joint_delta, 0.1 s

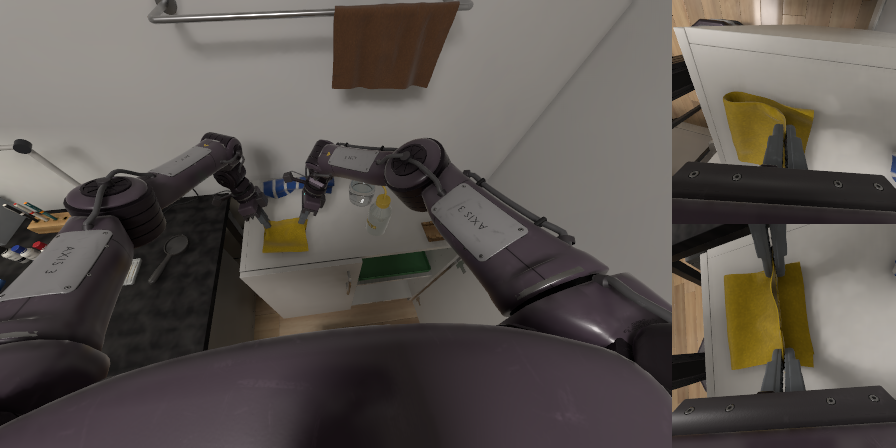R joints 81 -7 -130 35 -40 48 67, 566 60 397, -22 41 -89, 97 0 -24, 3. L joints 75 17 -101 35 -77 23 20, 563 178 396, -23 -27 -94, 97 -1 -24, 3. Torso joints 791. Base. Camera 127 -7 1039, 53 -6 -84, -11 -99 0

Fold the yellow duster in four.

R456446436377530583518497 L500402330358536675495498 B500500500
